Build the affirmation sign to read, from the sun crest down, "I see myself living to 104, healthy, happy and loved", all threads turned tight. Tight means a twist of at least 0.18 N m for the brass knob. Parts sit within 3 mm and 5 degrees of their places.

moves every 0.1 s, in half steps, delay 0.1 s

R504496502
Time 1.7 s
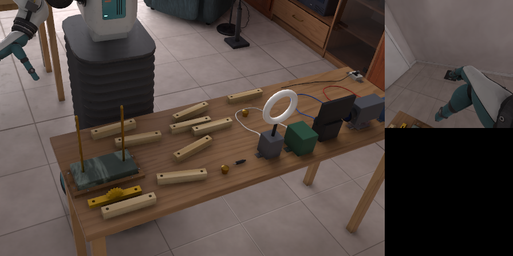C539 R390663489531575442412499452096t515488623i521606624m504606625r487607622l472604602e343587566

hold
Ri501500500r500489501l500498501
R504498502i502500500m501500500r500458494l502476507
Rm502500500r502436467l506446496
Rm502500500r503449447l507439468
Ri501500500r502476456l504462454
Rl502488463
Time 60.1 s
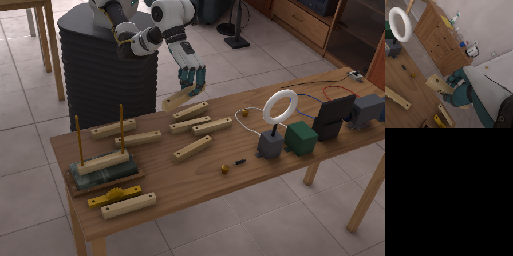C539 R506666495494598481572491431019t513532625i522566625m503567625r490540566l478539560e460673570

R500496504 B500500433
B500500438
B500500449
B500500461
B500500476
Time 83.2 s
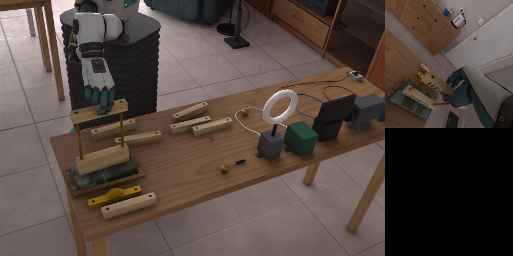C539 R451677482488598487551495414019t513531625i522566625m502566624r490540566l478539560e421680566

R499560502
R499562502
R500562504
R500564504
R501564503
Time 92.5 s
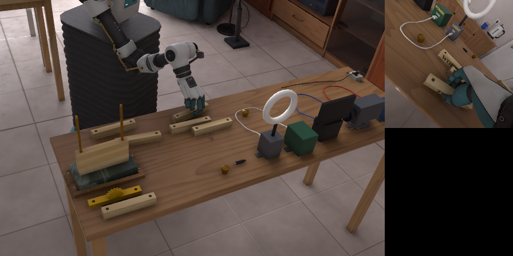C539 R520735566500600500564500423019t514531625i522566625m503566624r490540566l479539560e456727631

R493434492496500495500
R484416483488500492500
R471406465481500485500
R460412450474500480500
R454418440472500476500
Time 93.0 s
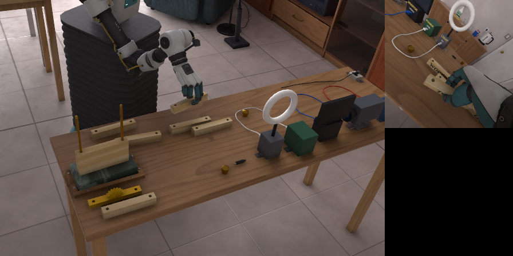C539 R516717560507599491563489423019t514531625i522565625m503566624r490540566l479539560e458725626

R453422435470500475500
R454426431472500476500
R458426429473502479500
R463426427476502481500
R467428424480504483500
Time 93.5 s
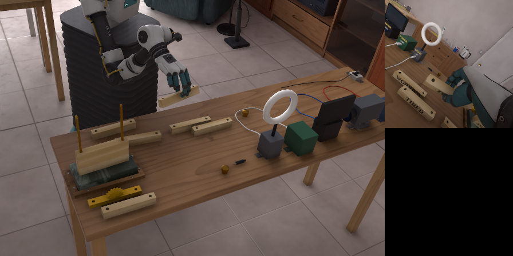C539 R506699541526591468558459429019t514531625i522565625m503566624r490540566l479539560e442726609

R472426423484506487500
R476424420487506491500
R479424419492506494500
R477426418496508498500
R473428416502510501500
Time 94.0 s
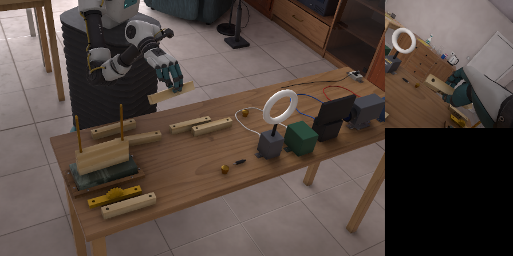C539 R500679518532585457550447432019t514531625i522565625m503566624r490540566l479539560e430712586

R466432417506510505500
R454438420513508509500
R441444422519508512500
R425454427522506514500
R414464435527504518500
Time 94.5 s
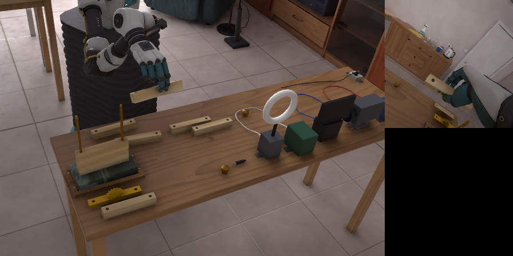C539 R489667499523591465548458423019t514531625i522565625m503566624r490540566l479539560e432696575

R405474444528504519500
R402482449530504520500
R400492455532502521500
R401498460531500518500
R414504471528500516500
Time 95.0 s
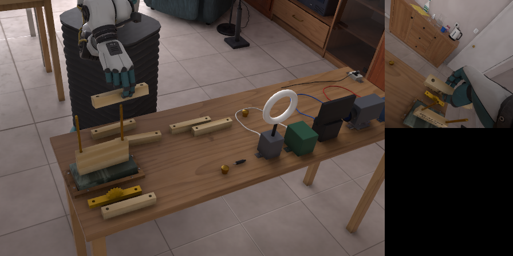C539 R464664486507599490551488415019t513531625i522565625m503566624r490540566l479539560e431674567

R433510481520500513500
R462512491512500508500
R485514499
R498512504
R500510504
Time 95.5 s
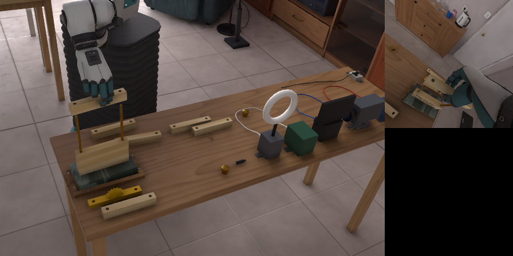C539 R452667482499600503552503415019t513531625i522565625m503566624r490540566l479539560e431662565

hold
hold
hold
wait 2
R499498506
hold
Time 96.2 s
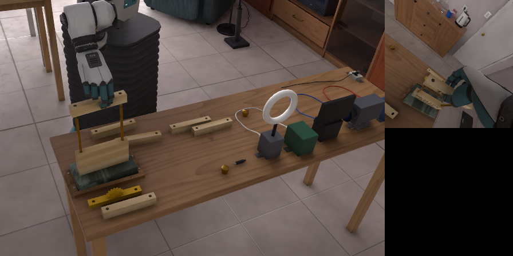C539 R453669482499600503552503414019t513531625i522565625m503566624r490540566l479539560e430664565

R499496506
hold
hold
R499498506501504503500
R498500508503508504500
R500500509501508503500
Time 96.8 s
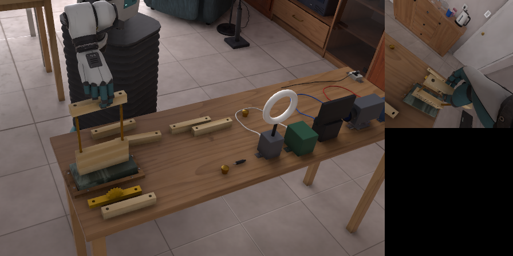C539 R452669482498600504549504413019t513531625i522565625m503566624r490540566l479539560e430665565

hold
R500502504
R498508504
R498510504
R498510504
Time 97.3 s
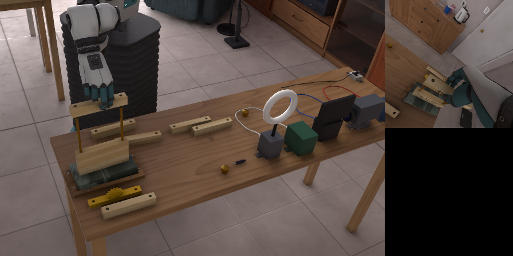C539 R452671483498600504548505412019t513531625i522565625m503566624r490540566l479539560e429667565

R498508504
R499508506
R501504507500500500500
R502500505
R501496503
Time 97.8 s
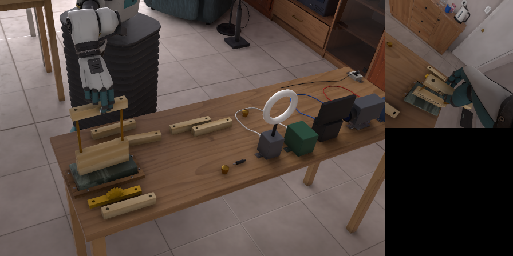C539 R452674483497600504548505412019t513531625i522565625m503566624r490540566l479539560e428670565

R497496501
R496496503
R495496506
R498500508
R500502504
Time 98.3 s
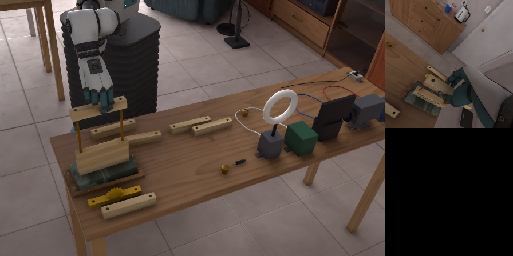C539 R452674483497600504548505412019t513531625i522565625m503566624r490540566l479539560e428669565

hold
hold
hold
R502494505497500505500
R502490505497502510500
R503492506
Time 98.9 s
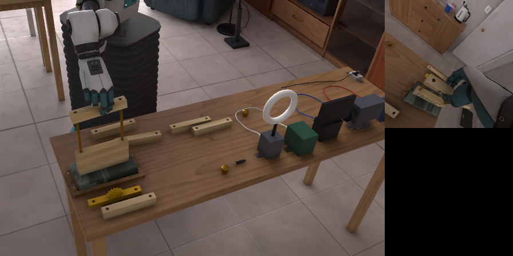C539 R452674483496600504548505412019t513531625i522565625m503566624r490540566l479539560e428670565

R504494505
R501496503
R497496501
R496498503
R495498506
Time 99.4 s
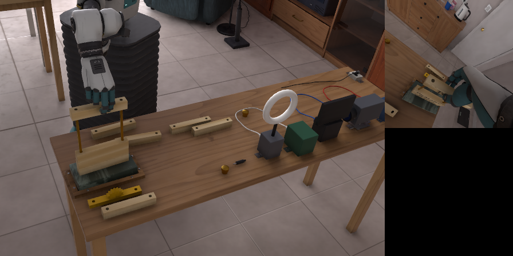C539 R453674483493600503547506412019t513531625i522565625m503566624r490540566l479539560e430669566

R496498507
R500500504
hold
hold
hold
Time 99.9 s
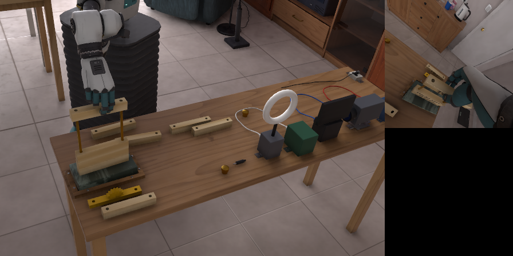C539 R453675483493600503547506412019t513531625i522565625m503566624r490540566l479539560e430670566

R498492504500500496500
R498488504501500494500
hold
R502492505
R501496503
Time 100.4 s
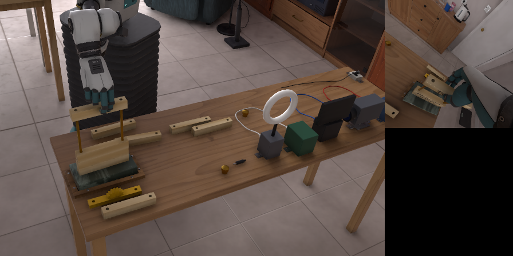C539 R453674483496600504547505412019t513531625i522565625m503566624r490540566l479539560e429669565

R497496501
R495498504
R494498508
R496500507
R500500504
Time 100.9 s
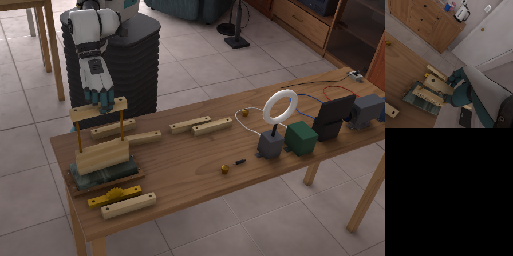C539 R452674483496600504547505412019t513531625i522565625m503566624r490540566l479539560e428670565

hold
hold
hold
R500508504
R500522504
R498540504
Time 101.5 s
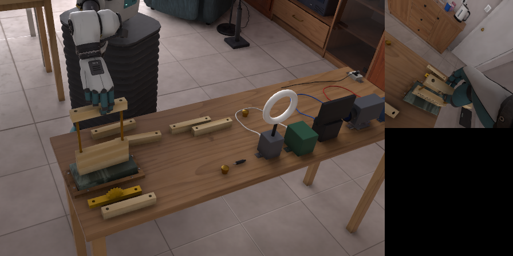C539 R453675483496600504547505412019t513531625i522565625m503566624r490540566l479539560e428671565

R498552504
R500560504501500498500
R500562504
R501560503
R500560504
